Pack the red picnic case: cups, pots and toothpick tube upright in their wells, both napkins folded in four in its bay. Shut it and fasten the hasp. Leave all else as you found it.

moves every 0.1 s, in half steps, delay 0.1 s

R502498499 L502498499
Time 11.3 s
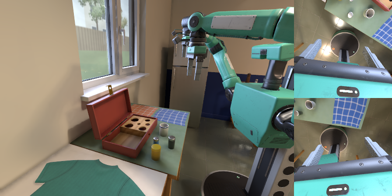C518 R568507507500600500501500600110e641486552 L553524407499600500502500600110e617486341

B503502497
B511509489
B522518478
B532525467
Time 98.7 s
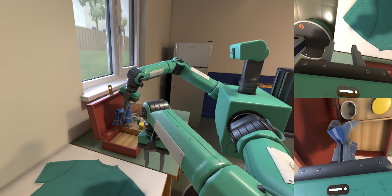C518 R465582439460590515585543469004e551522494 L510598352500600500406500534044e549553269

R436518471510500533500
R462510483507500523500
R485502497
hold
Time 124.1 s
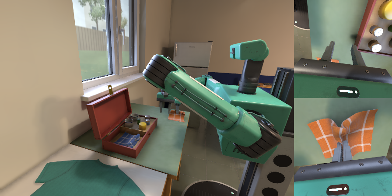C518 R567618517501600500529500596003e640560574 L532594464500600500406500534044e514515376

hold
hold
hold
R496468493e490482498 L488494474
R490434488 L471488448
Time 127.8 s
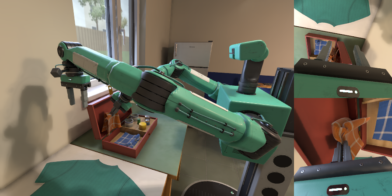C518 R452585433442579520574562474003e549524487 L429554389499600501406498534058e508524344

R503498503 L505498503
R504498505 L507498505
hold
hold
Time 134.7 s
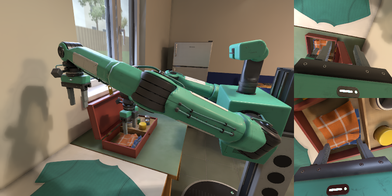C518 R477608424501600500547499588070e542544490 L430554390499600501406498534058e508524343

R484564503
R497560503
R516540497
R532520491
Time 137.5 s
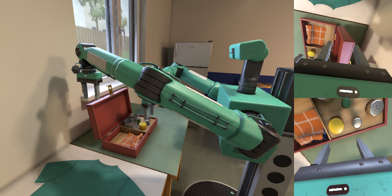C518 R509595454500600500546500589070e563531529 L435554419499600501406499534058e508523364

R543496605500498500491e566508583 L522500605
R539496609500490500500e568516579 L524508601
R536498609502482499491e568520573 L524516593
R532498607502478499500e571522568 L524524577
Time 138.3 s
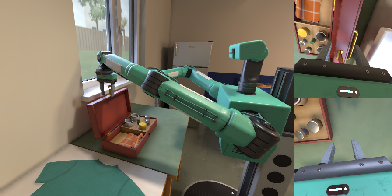C518 R523595501500600499523501597040e595539560 L444564456498600501406498533058e512531393

R515498561503488500500 L551516519502500506500
R506496529 L563502493505500509500
R502496506502498499500 L574496476506500513500
L582500469506500513500
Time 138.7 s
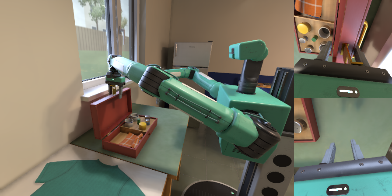C518 R525595510500600500517500599040e601541563 L457566457491600503406490533058e510522375

L583508468506500513500e507464410
L585514470506500516500e513466420
L585514470506500516500e515470429
L583514468507502518500
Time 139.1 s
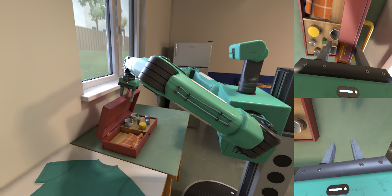C518 R525595510500600500517500599040e601541563 L475568450478597508408477532058e512514357

L580514468508502522497
L579520469510500523500
L579524472510500523494
L574532473507500523500e523474475
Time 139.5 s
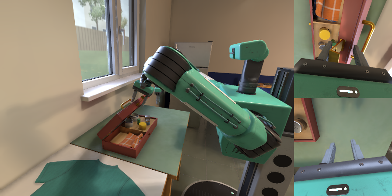C518 R525595510500600500517500599040e601541563 L491573444461591515415458530052e517508345

L576538472507500520490
L570548474507500518490
L557562477506498516500
L547572484505498515500
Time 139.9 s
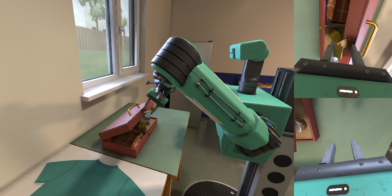C518 R525595510500600500517500599040e601541563 L506584439447582519422443528042e520505344

R499500498 L539576487505500515497
R492498481 L532572488506500513500e481518545
R483498459 L523564490506500513500e479520547
R471498435 L518556493505500512500e478526545
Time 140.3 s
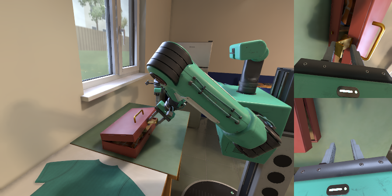C518 R523595506500600500517500599040e597540561 L512600437438575522429434525039e517508353

R462498419 L513550494502500509500e478530542
R458498412 L509542495502500506500e483528536
R458498412 L506534495502500506500
R460498413e431490444 L516506491
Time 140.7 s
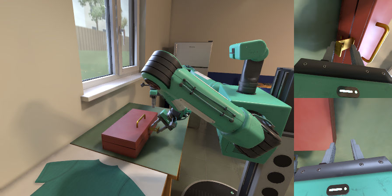C518 R514595488501600500517500598040e581537551 L514610436434571524433430524039e513514361

R461500415e434492441 L529472488
R468498430e449492449 L535456486
R477498449 L534458487
R488498474 L522474492
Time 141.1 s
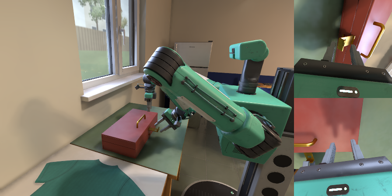C518 R506595473501600500517500598040e570535540 L521603433434571524433429523039e517508360

R498500491 L507490499
R500498500
hold
hold
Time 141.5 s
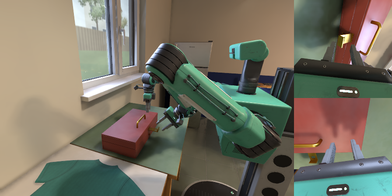C518 R506595472500600500517500599040e569535539 L521602433434571524433430524039e517507359

hold
hold
R502498499 L502498499
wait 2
R502516499 L505494496498500494480
R502534499 L510490494495500488461
R502540499 L512488492494500487500
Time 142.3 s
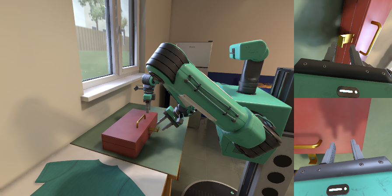C518 R506599472500600500517500599040e568537539 L522601433437574523430433525014e518507356

R503536497 L509490495495500488500
R503522497 L500506500498500491500
R503508500 L491524502e488516508
L488536505
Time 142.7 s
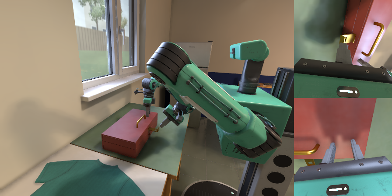C518 R506603472500600500517500598040e568539540 L522603432442579521426438526000e517508355

L491538505
L494540502
L491542502
L484544506
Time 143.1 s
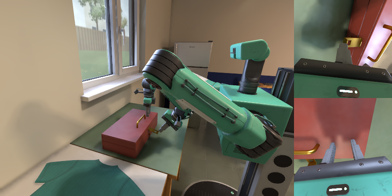C518 R506603472500600500517500599040e568539540 L522611433442579521426439527000e513513359

L478542508e484528519
L474536509
L471530509
L469526510
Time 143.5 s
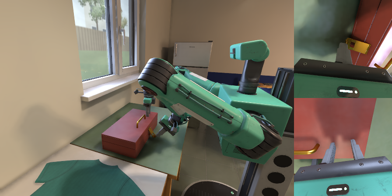C518 R506603472500600500517500599040e568539540 L517620434442579521426438527000e510519362

L468522509
L471512509
L475506508
hold
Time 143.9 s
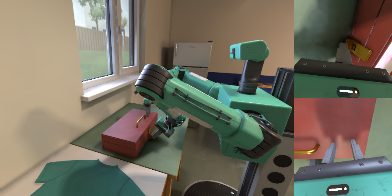C518 R506603472500600500517500599040e568539540 L512623436442579521426439527000e508522362

L487500503
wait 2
L487500503
L485500505
hold
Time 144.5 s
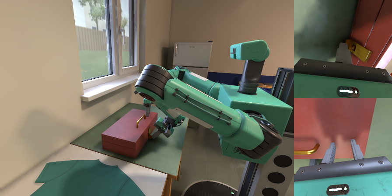C518 R506603472500600500517500599040e568539540 L512623436443579521425439527000e508523361

L485498505
hold
hold
R503484500 L502488496501500502510e506488498
R507460505499500498507 L518470487499500498540
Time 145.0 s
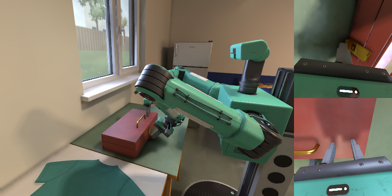C518 R506603472500600500517500599040e568539540 L512622436443580521425439527000e508521361

R528448526 L524440476495500488537
R553452549501500502509 L522414468493498482535
R565464560e567488553 L518418472493500482500
R563476562500500500504e568494552 L513440481495500485500
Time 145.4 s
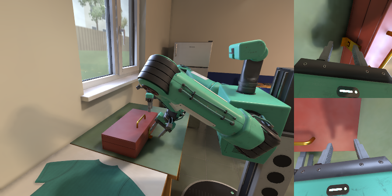C518 R513593480499600500517500598056e579535548 L516609431451585518420447529060e515511348

R550488555e558500543 L505468490498500491500
R535492538 L502488496
R518494518
R507496505
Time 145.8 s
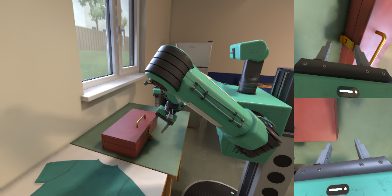C518 R523591490500600500517500598060e589535555 L517603429455588516417453530060e517509344

hold
hold
hold
hold
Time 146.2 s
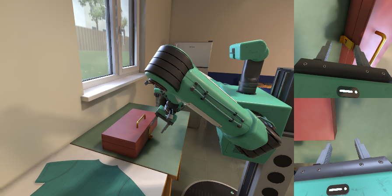C518 R523591490500600500517500598060e589535555 L517603429455588516417452530060e517509344

hold
hold
hold
hold
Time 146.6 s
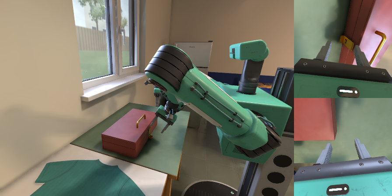C518 R523591490500600500517500598060e589535555 L517603429455588516417452530060e517509344

hold
hold
hold
hold
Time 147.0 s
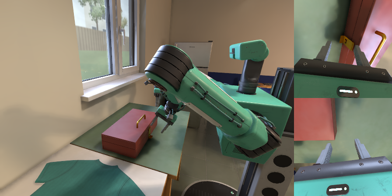C518 R523591490500600500517500598060e589535555 L517603429455588516417452530060e517509344

done
